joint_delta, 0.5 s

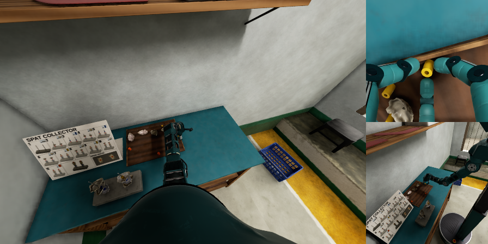R joints -3 30 59 -36 -51 -120, 639 -21 34, 20 -1 -98, -75 65 -16, 22, tips 0 -20 152, 16 9 153, -17 10 153. Torso joints 776. Base. Camera 107 -7 826, 64 -6 -77, -10 -100 0

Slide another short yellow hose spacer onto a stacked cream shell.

R500498504500499499478t500508500i492495500m508495500 B500500500
